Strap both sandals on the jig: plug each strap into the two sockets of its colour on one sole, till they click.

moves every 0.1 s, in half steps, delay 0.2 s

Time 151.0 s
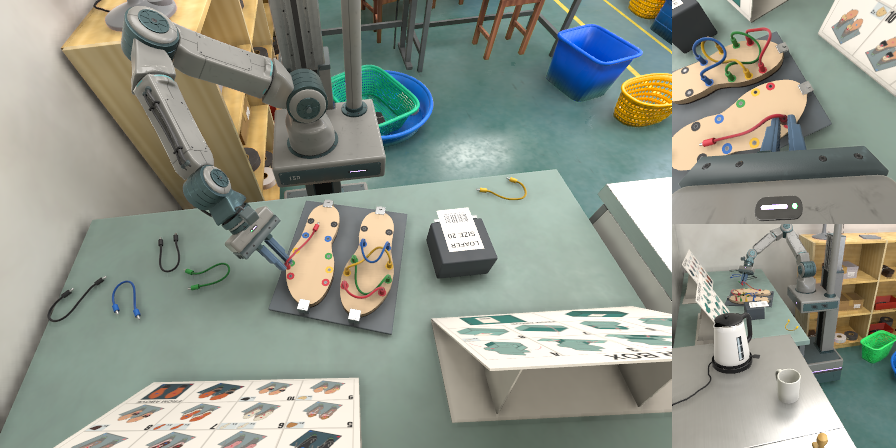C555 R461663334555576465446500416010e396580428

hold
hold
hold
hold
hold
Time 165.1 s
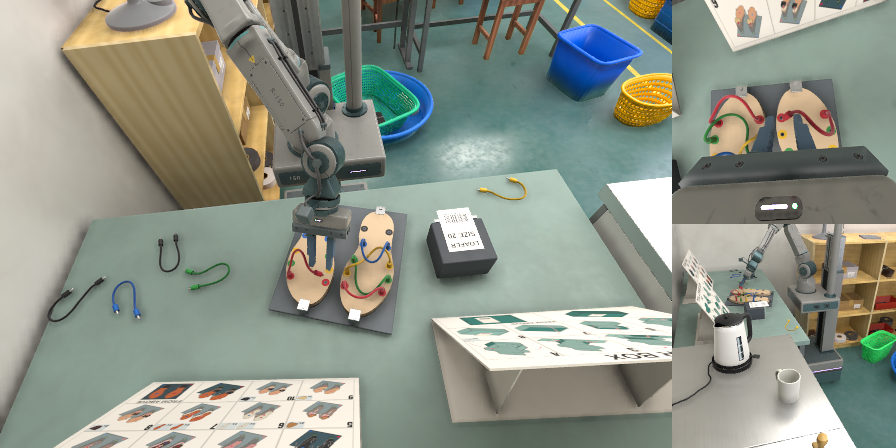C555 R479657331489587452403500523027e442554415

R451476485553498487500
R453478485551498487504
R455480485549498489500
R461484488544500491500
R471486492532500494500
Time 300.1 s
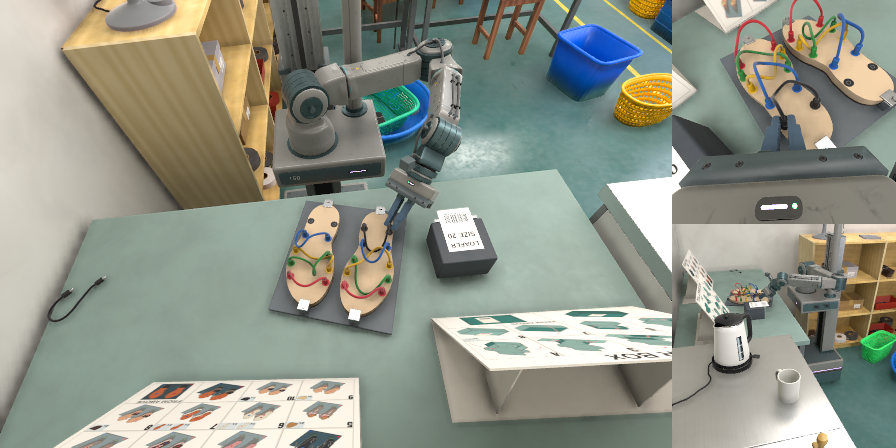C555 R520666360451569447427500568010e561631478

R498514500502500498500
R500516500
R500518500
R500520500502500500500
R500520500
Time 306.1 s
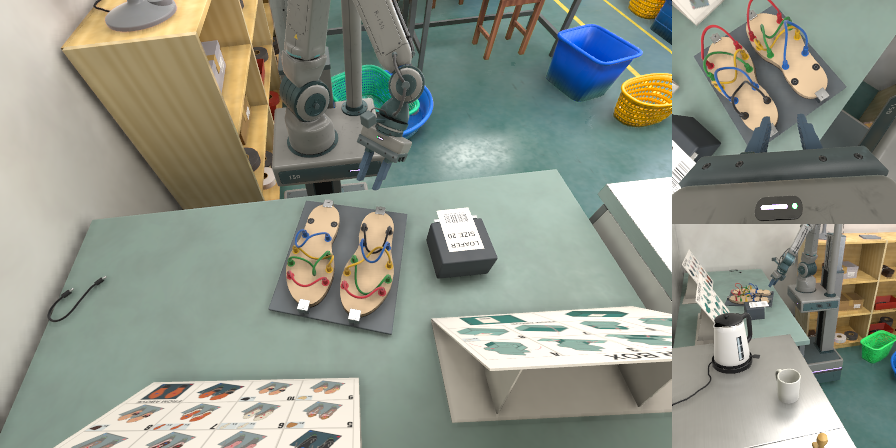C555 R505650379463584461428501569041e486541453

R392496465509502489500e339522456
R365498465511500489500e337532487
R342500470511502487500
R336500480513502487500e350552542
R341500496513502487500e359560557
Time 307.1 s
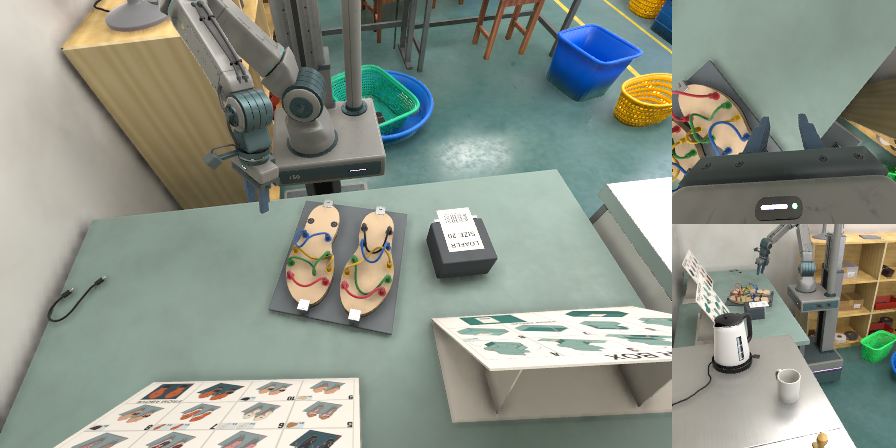C555 R439651370483597482429501571041e411559452

R386500509515502487500e453550523
R384500500513502487500e456548507
R379500490511502489500e459546493
R379502486509500491500e463544482
R375502482508500493500e467542478
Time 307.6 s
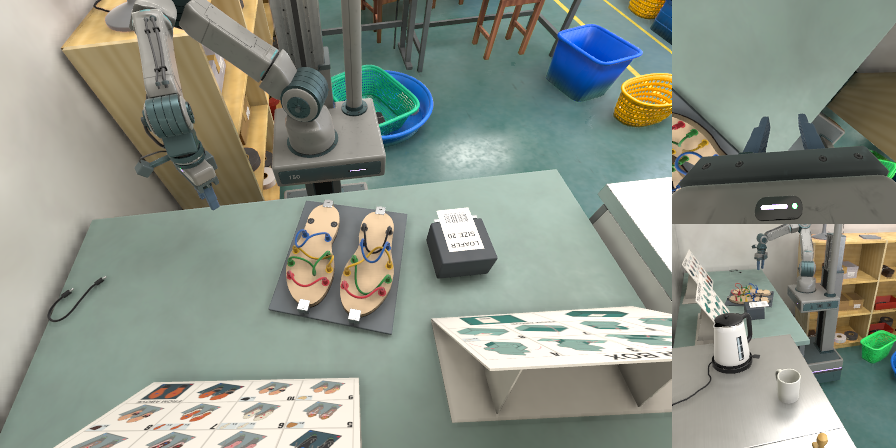C555 R410651373496600494430501572041e397573462

R375502482e470540476
R374502478e472540472
R378502474e474540464
R385512459e474544446
R396522443e475548425
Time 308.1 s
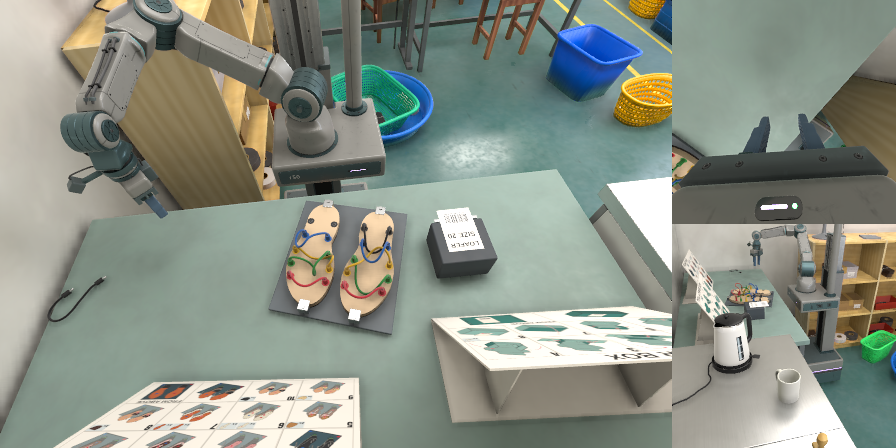C555 R379652369502600500430501572041e389584457

R409534424e480554407
R416540411e487560391
R422546405
R426546405
R436548416
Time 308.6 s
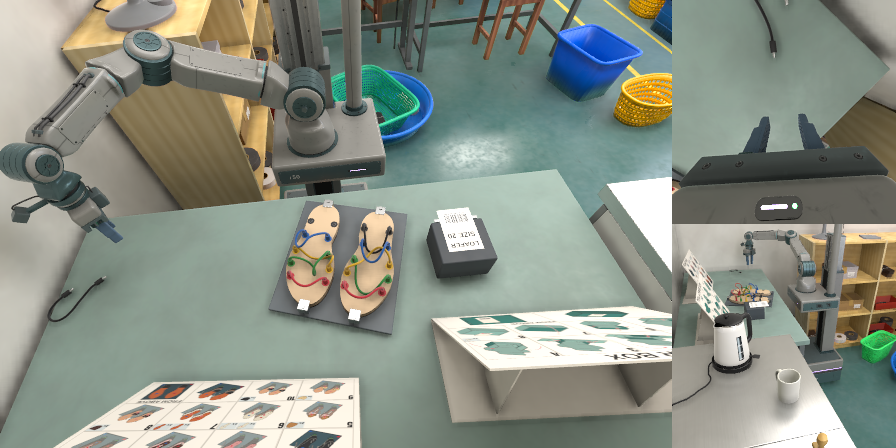C555 R353658355502600500430501572041e383598438

R450552433500502502500
R469546456
R484536477
R495518490
R500508496
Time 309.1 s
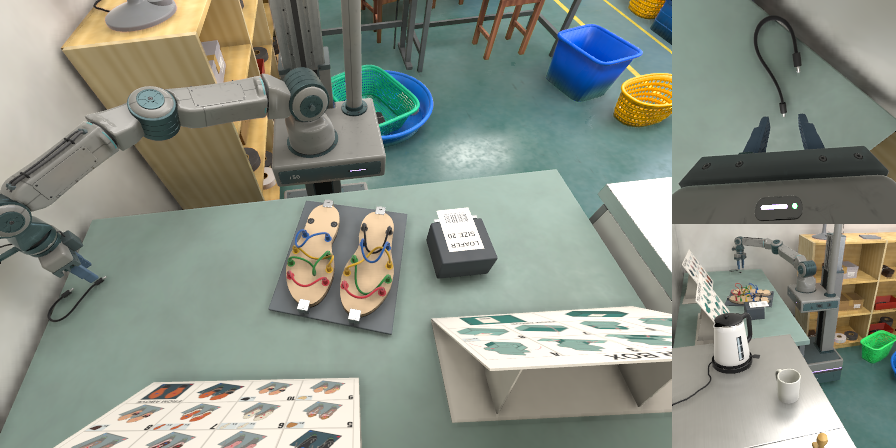C555 R339670337502600501431501572041e387614410

hold
hold
hold
hold
R500498500500500500485
R502502502500498500500
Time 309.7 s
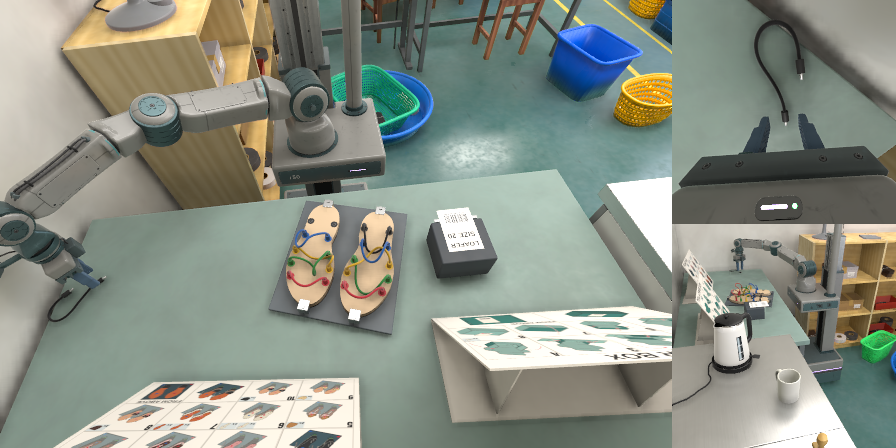C555 R338673336501600500431500572041e387616409

R502506502
R502510504
R504510504500498500500
R504510504
R504510504498496502500
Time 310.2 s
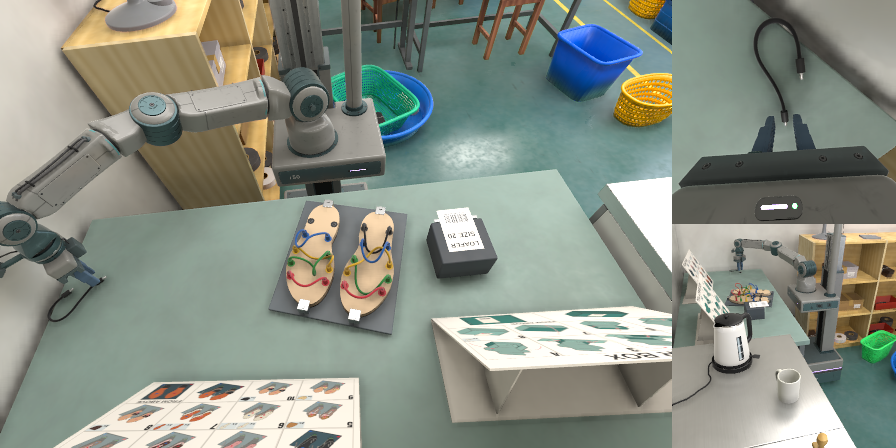C555 R338674337501600500430500572026e386616410

R504510504
R502508504
R502508502500498500500
R500510498
R498510498
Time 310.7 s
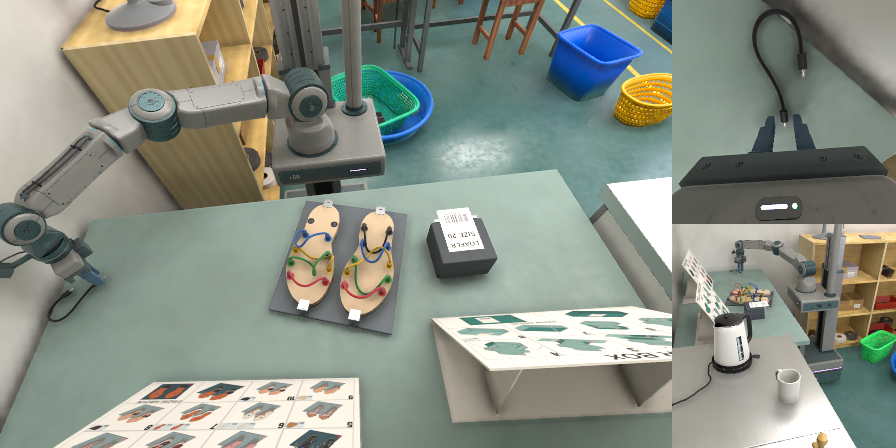C555 R339676338500600499429500570026e385616414

R498510496
R498510498
R496510498
R496510498
R498510496
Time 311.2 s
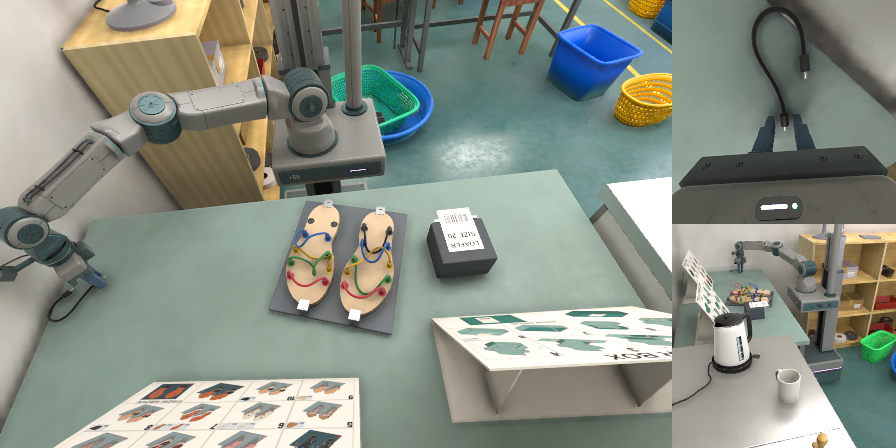C555 R339679337500600500428500569026e385617413

R500500500500500500475
hold
hold
hold
hold
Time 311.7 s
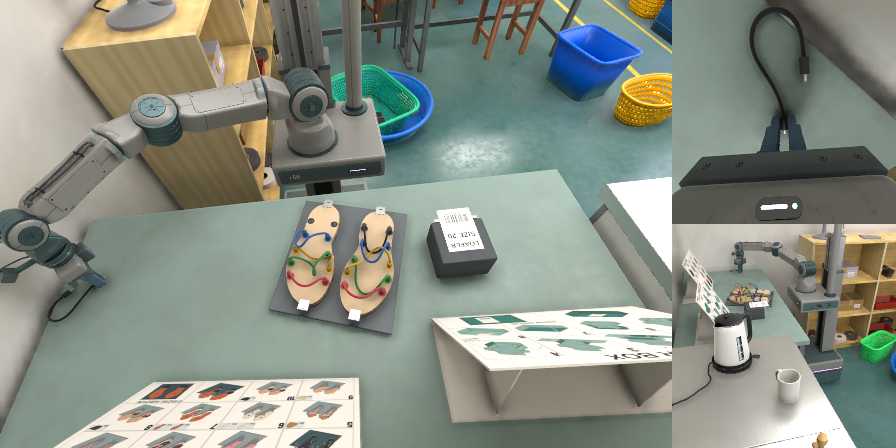C555 R338680337500600500428500569010e385618412

hold
R502498500
R508490501
R520480503
R538468506
R557462508
R579460513500502500500
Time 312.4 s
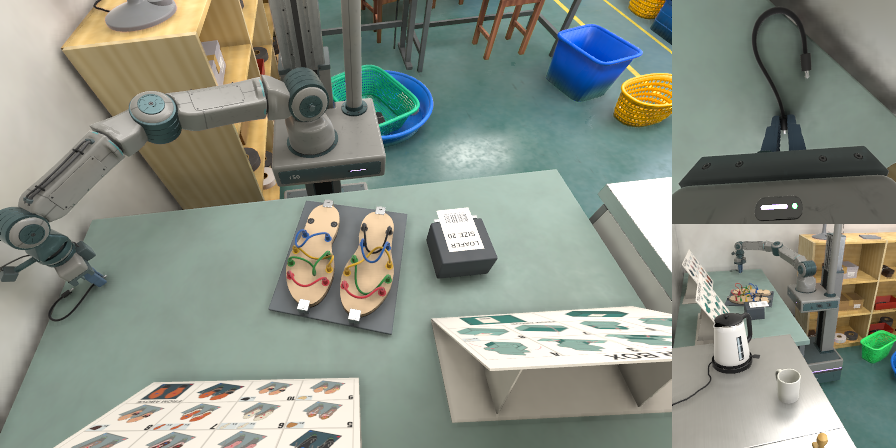C555 R340678337500600500428500569010e384617414

R597464516
R613474519
R619484518
R625492518500502498500
R627496518
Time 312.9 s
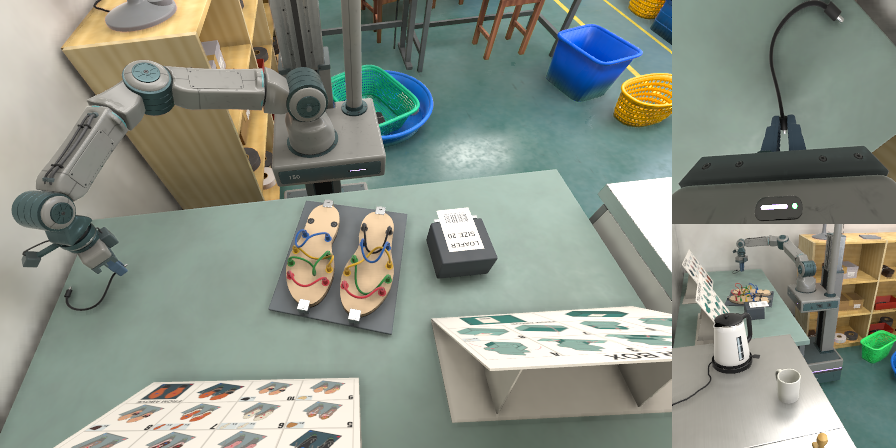C555 R360670340499600499429500570010e383604426

R628498520e511466519
R626498520e513468511
R624500520502502498500e514470503
R621500518e518470495
R617508516e517476489
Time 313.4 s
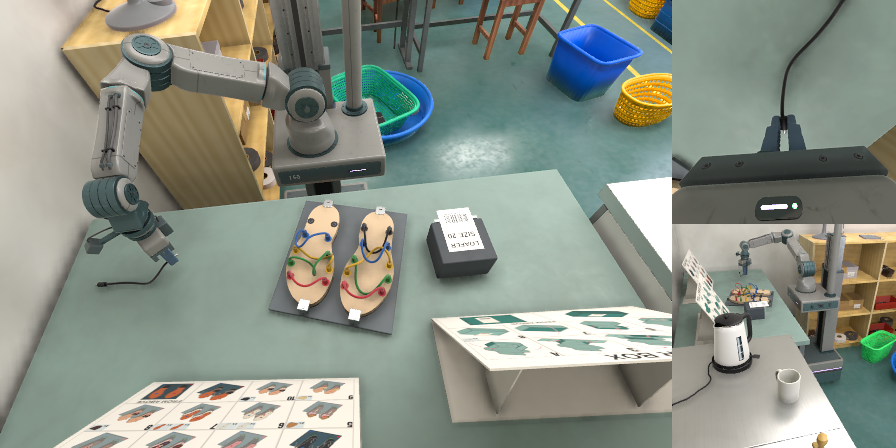C555 R391669346499600499429500571010e386593433

R605516515e515482483
R587526512500502500500e511490479
R569532510
R547532509
R530528504
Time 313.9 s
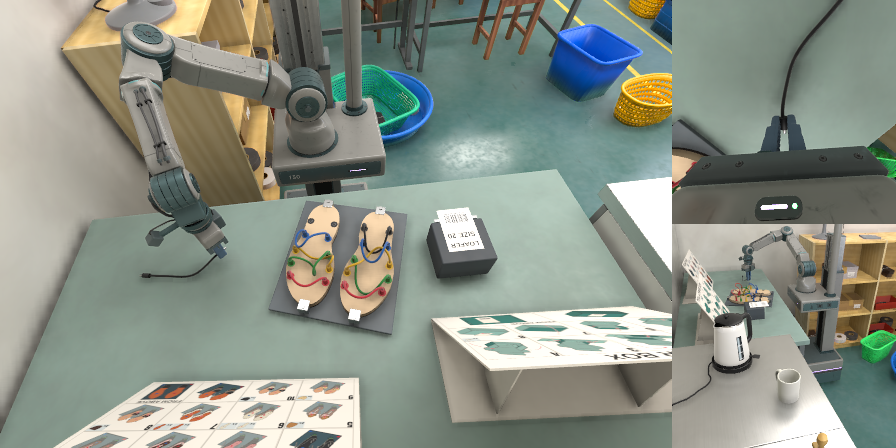C555 R419672350499600500430500572010e390587429

R514520503
R506514500
hold
R498502500500500500516
hold
